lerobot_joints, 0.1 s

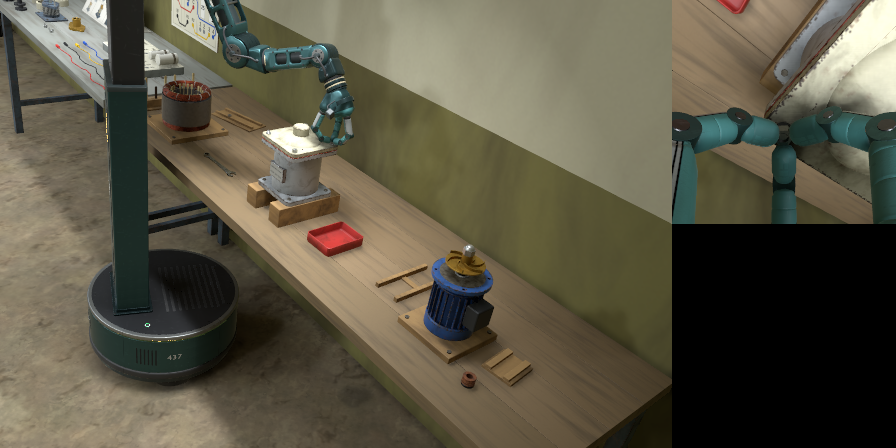R joints 45 23 85 -11 -70 -162, 416 -365 228, 1 0 -100, -47 88 -1, 11, tips 0 -13 136, 12 7 136, -12 7 136. Torso joints 834. Base. Camera -241 -1971 986, 35 79 -51, 94 -33 13
{"j1.pos": 45.1, "j2.pos": 23.3, "j3.pos": 85.1, "j4.pos": -11.5, "j5.pos": -69.6, "j6.pos": -162.5, "grip.pos": 8, "thumb_x.pos": 0.0, "thumb_y.pos": -13.3, "thumb_z.pos": 136.0, "index_x.pos": 12.0, "index_y.pos": 7.0, "index_z.pos": 136.4, "middle_x.pos": -12.5, "middle_y.pos": 7.2, "middle_z.pos": 136.1, "t1.pos": 833.9, "forward.pos": 0.0, "left.pos": 0.0, "turn_left.pos": 0.0}

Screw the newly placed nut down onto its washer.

{"j1.pos": 42.0, "j2.pos": 25.6, "j3.pos": 81.5, "j4.pos": -25.4, "j5.pos": -76.0, "j6.pos": -139.9, "grip.pos": 4, "thumb_x.pos": 0.0, "thumb_y.pos": -14.3, "thumb_z.pos": 136.0, "index_x.pos": 8.1, "index_y.pos": 5.0, "index_z.pos": 136.4, "middle_x.pos": -8.5, "middle_y.pos": 5.2, "middle_z.pos": 136.1, "t1.pos": 833.8, "forward.pos": 0.1, "left.pos": 0.0, "turn_left.pos": 0.0}
